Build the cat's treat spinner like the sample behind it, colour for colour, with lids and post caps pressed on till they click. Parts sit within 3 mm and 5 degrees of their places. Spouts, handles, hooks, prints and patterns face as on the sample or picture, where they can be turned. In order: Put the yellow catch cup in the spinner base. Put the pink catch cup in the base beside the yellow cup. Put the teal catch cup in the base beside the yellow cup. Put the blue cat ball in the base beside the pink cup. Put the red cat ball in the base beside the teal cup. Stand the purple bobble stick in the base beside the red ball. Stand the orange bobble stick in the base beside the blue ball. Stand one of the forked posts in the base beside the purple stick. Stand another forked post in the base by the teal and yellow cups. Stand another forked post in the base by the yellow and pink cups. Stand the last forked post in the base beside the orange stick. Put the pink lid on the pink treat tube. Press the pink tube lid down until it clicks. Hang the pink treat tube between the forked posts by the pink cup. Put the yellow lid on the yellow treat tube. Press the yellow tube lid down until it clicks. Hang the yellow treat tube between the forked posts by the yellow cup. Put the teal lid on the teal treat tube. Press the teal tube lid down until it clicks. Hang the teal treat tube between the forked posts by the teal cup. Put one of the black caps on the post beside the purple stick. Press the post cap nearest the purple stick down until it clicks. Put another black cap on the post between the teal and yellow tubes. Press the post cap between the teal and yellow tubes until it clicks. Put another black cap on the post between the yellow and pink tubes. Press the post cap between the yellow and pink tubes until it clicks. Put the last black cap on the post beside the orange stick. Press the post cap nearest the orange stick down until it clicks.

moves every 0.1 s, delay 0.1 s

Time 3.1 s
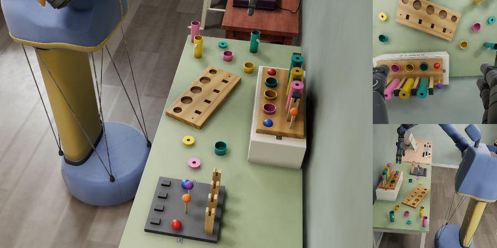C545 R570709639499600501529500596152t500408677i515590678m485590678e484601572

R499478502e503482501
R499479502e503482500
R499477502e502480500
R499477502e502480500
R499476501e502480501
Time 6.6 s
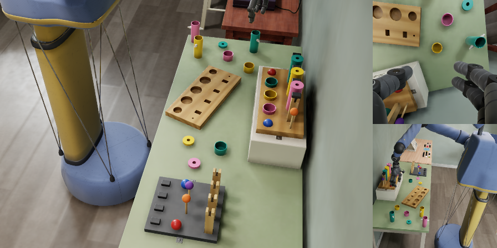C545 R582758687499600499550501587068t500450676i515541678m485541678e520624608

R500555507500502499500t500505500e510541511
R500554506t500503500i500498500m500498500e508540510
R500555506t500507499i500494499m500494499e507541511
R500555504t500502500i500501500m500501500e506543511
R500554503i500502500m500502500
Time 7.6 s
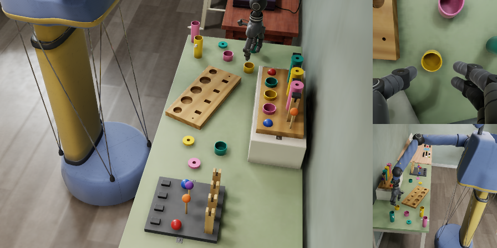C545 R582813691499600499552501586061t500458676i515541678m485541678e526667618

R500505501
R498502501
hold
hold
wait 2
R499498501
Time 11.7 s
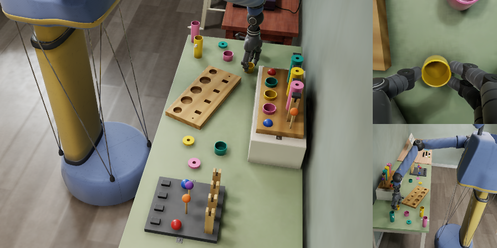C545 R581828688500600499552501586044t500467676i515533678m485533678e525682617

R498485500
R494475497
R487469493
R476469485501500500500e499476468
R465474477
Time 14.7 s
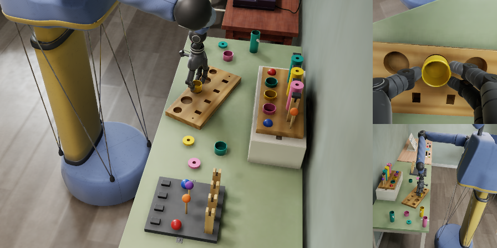C545 R515822643499600501552500585044t500467676i515533678m485533678e507674555

R500510501
R499508501
R499505501
hold
hold
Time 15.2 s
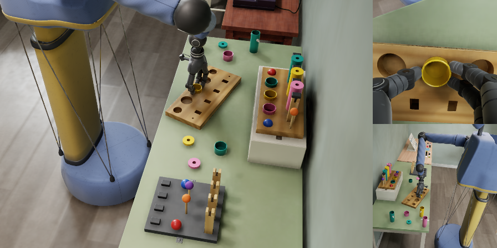C545 R515826643499600500552500585044t500467676i515533678m485533678e507678555

hold
Rt500507499i500494499m500495499
Rt500499500i500499500m500499500
Rt500498500i500502500m500501500
Rt500498500i500503500m500503500
Rt500497500i500504500m500504500
Rm500504500
hold
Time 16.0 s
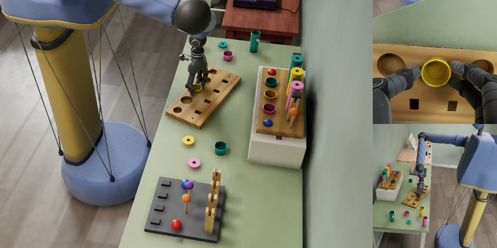C545 R515826643499600500552500585049t500464677i515536678m485536678e507678555

hold
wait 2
R499492501t500496500i500503500m500504500e501492501
R500484502t500495500
R503476508i500503500m500503500
R507473516i500502500
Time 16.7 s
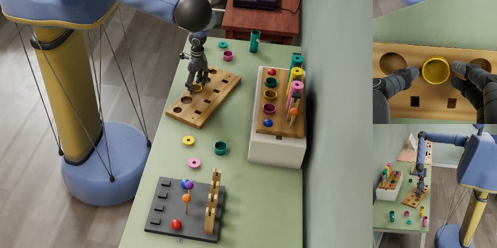C545 R515822644500600501552500585059t500458677i515540678m485541678e508673556

R516476529
R523483541e518493536
R527489548e521495545
R528492549
R527495548
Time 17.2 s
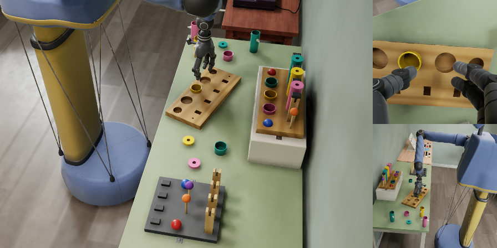C545 R526813662499600500552500585061t500457677i515541678m485541678e516669574

R527494547e515502544
R526496548500500499500
R527495550
R528496549
R528498548e509505549
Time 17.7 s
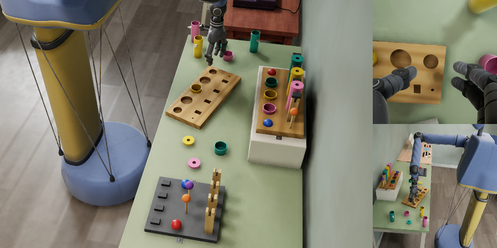C545 R540811686499600500552500585061t500457677i515541678m485541678e523671597

R527500548e507506548
R526501548e505507548
R522505542500501499500e503511544
R519506533
R512510522
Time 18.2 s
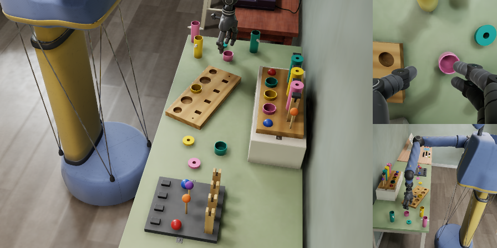C545 R553812707499600500552501585061t500457677i515541678m485541678e526674618

R506509512
R501505503
R500501500
hold
hold
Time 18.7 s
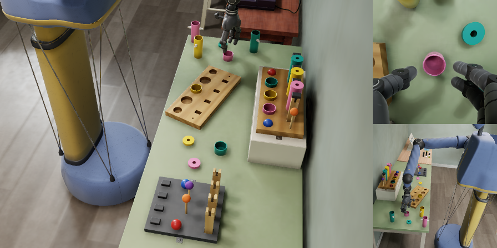C545 R557816714500600500553500585061t500457677i515541678m485541678e526677625

R498503500
R499509499
R499516498
R499519498e497522498
R498519500e496529497
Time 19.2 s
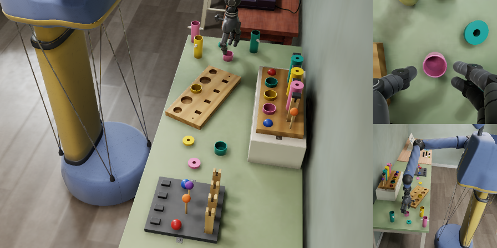C545 R557820713500600500553500585061t500457677i515541678m485541678e525680625

R499516500e496524498
R499512500
R499507500
hold
R499500501
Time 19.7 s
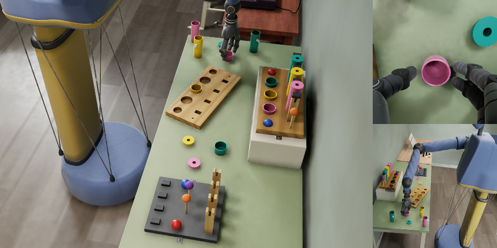C545 R557828713500600500553500585061t500457677i515541678m485541678e524689624

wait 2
R499499500t500504500i500496500m500496500
Rt500507500i500494500m500494500
R499499499t500504500i500497500m500497500
Rt500502500i500498500m500497500
Rt500505500i500495500m500495500
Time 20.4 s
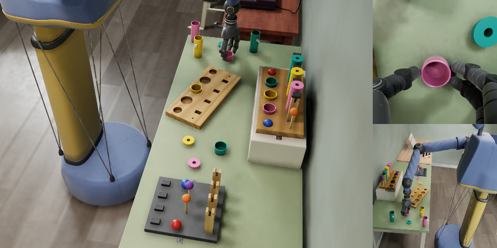C545 R557828712500600500553500585052t500462677i515537678m485537678e524690624

hold
Rt500505500i500495500m500495500
Rt500502499i500499499m500498499
Rt500508498i500495499m500495499
Rt500513497i500491498m500491498
Rt500513496i500490498m500490498
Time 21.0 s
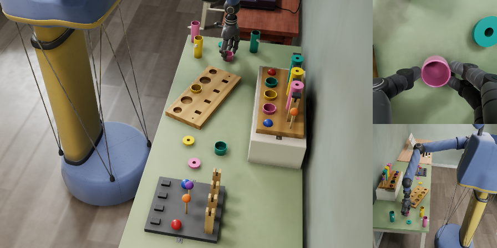C545 R557828712500600500553500585045t500465676i515534678m485533678e524690624

Rt500514497i500489498m500489498
hold
Ri500488498
hold
R499498501t500512497i500490498m500490498
R499492501t500511497i500491498m500491498
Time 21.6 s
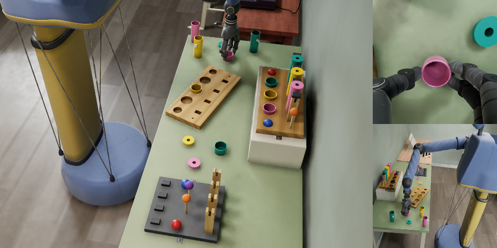C545 R557828713500600500553500585043t500467677i515533678m485533678e524689624

R498485499t500510497
R495477492500499500500i500492498m500492498
R489473483500497500500t500509497
R482474470500493500500e501478464
R475479461500489500500t500510497e500477459
